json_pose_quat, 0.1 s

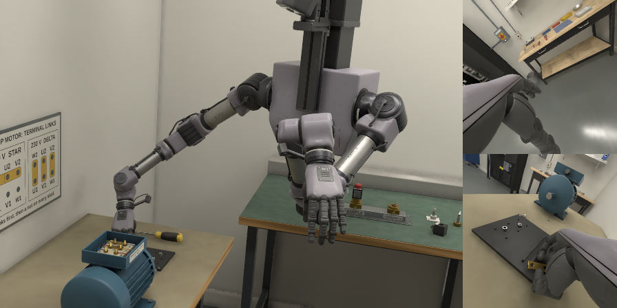R 242 -561 9, -6 19 -98, 84 53 5, 7, tips 15 31 108, 22 62 109, 5 44 74, -11 40 66, -27 38 59. L 564 263 422, 0 0 -100, -80 -61 0, 96, tips 15 12 123, 26 -105 124, 5 -106 125, -16 -106 122, -40 -102 103. Base. Camera 1650 746 883, -81 -53 -26, -56 83 7
{"right": {"position": [0.242, -0.561, 0.009], "rotation": [0.070, -0.478, -0.873, -0.069], "gripper": 0.007, "thumb": [0.015, 0.031, 0.108], "index": [0.022, 0.062, 0.109], "middle": [0.005, 0.044, 0.074], "ring": [-0.011, 0.040, 0.066], "little": [-0.027, 0.038, 0.059]}, "left": {"position": [0.564, 0.263, 0.422], "rotation": [0.000, -0.896, 0.444, -0.001], "gripper": 0.096, "thumb": [0.015, 0.012, 0.123], "index": [0.026, -0.105, 0.124], "middle": [0.005, -0.106, 0.125], "ring": [-0.016, -0.106, 0.122], "little": [-0.040, -0.102, 0.103]}, "base": [0.000, 0.000, 0.000]}

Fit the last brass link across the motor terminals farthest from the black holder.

{"right": {"gripper": 0.002, "thumb": [0.015, 0.033, 0.108], "index": [0.022, 0.057, 0.109], "middle": [0.005, 0.044, 0.073], "little": [-0.027, 0.037, 0.059]}}
